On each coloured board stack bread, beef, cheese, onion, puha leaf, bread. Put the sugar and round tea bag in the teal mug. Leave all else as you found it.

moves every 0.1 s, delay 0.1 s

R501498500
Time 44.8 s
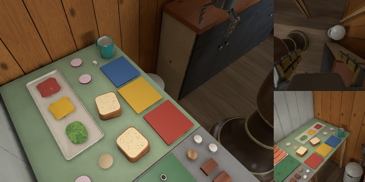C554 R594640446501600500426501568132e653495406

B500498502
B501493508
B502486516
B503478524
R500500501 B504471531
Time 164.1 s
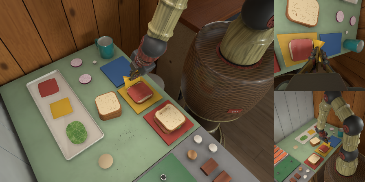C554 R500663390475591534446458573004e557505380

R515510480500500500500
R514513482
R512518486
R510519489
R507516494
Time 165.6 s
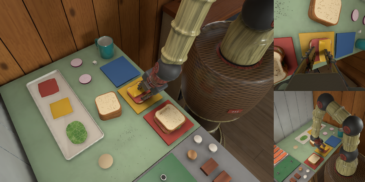C554 R510673376475591534446458573036e558512370

hold
hold
R504497498
R506494494
R510489488
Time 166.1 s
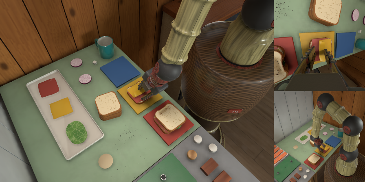C554 R511672375475591534446458573036e559511369

R512484486
R508477489
R499473496499500499538
R483481506497501498500
R468493516495501497500
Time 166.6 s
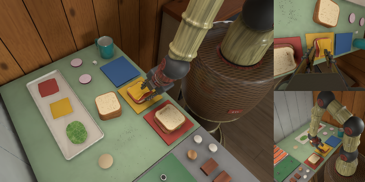C554 R511663371475591532446459573036e563504370

R456502522494501496500
R450503524494501495500
R449504525494502496500
R450504524494501496500
R452503525494501496500
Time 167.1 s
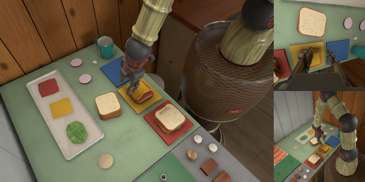C554 R484666383486597521444474579064e544506379

R451503525493501497500
R450503525493501497500
R450504525494501496500
R450503524494501496500
R451504524494501496500
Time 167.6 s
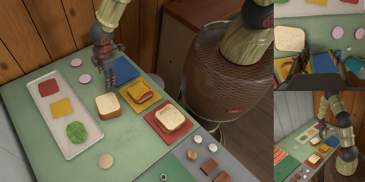C554 R461668394493599511445487582074e526514391

R453503523494501497500
R456503522494501497500
R463502518495500498500
R471501515496500499500
R482501510497500499500
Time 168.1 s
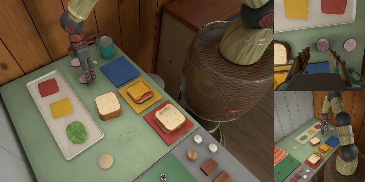C554 R440670404500600501445499584074e515526400

R490499505
R496499502
hold
R500499500
hold
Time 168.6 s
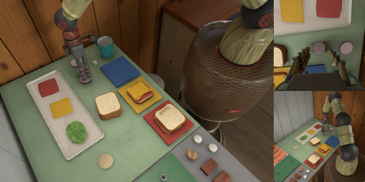C554 R437671405500600500445500584074e513529401

hold
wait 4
R501497500
hold
hold
hold
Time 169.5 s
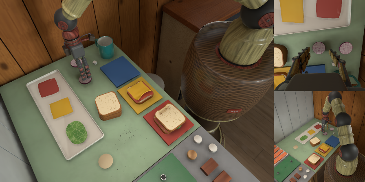C554 R437670405500600500445500584074e513529401

R502502499
R502507499
R502515499
R501520500
R502522500
R501518500500500500476
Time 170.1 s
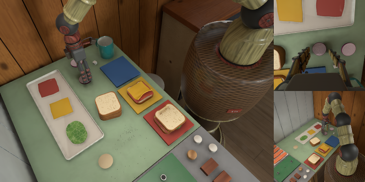C554 R437678405501600500445500584074e510534401

R501513500
R501508500
R501503500
R501502500500500501500
R501503500
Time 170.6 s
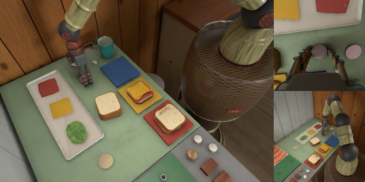C554 R437682405501600500446500584064e509536401

hold
hold
hold
R501504501500500501495
hold
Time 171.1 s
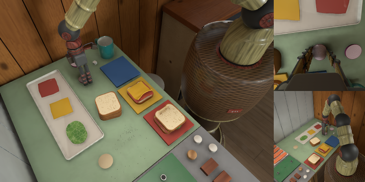C554 R437682405500600500446500584053e509537401

hold
hold
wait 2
R502500501
R502495501
R503485500
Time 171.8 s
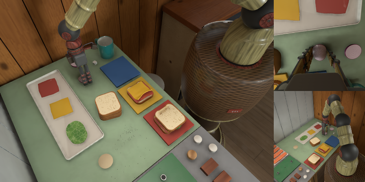C554 R437682405500600500446500584051e509536401

R506474499
R520471494
R535477489
R546486484
R550491482
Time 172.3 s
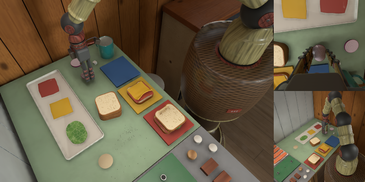C554 R446672402499600500446500584050e518522399

R553494481
R553494482
R553494482
R554494482
R553493482
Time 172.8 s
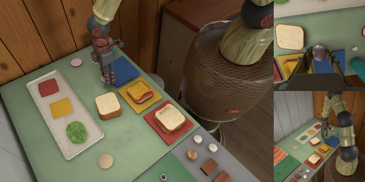C554 R473669393499600500446499584050e531510394

R553493483
R550494484e518484490
R547495485
R539495487
R532496490
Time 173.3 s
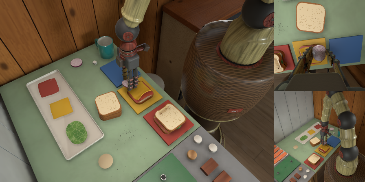C554 R498667385499600500446499584050e542501389

R521496494
R513498497
R506498499
hold
R501498500
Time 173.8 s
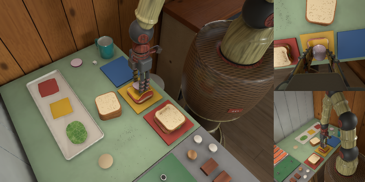C554 R506666382500600500446500584050e545500388

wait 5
R501499502
hold
hold
hold
R501502501
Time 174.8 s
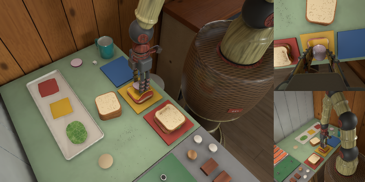C554 R506666382500600500446500584050e544500388

R501507501
R501513501
R501517501500500500525
R502515501
R502511501
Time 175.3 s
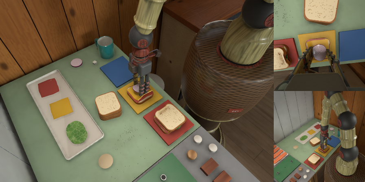C554 R506673382500600500446500584050e539505387

hold
hold
hold
hold
hold
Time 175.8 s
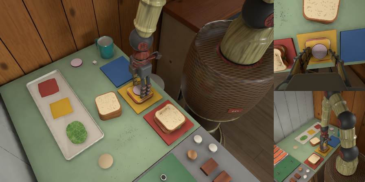C554 R506674382500600500446500584075e538506387

hold
hold
hold
hold
R501495501
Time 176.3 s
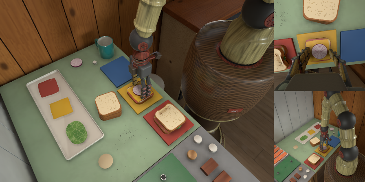C554 R506674382500600500446500584075e538506387

R501490500
R498482499
R494477496500500500460
R482479489500499500460
R471487481500498500460
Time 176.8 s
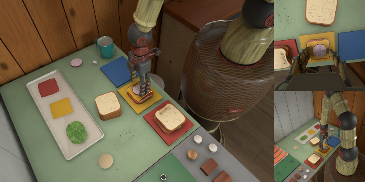C554 R503666380500600500446500584075e543501386

R459495475500498500500
R456500472500498500460
R454500471499498500460
R455500472499498500467
R455500473499498501500
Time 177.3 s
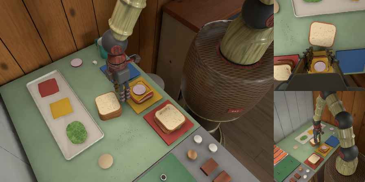C554 R480666366501600500443500582040e534508379

R456501473499498501500
R455500472499498501500
R455500472500498501500
R455500472500498501500
R456501472499498501500
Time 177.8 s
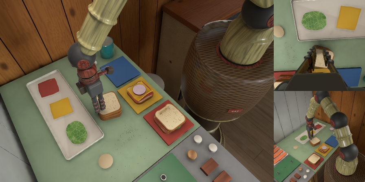C554 R457667351501600501440500580025e524520371

R457500473499498501500
R461500476499498501500
R468500480500498501500
R475500485
R484499490499499501500
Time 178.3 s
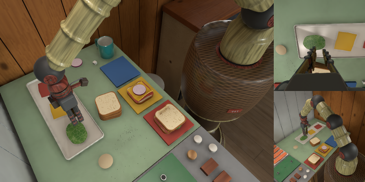C554 R439669339501600501437500578025e516533365

R491498495
R497498499
R499498500
hold
hold
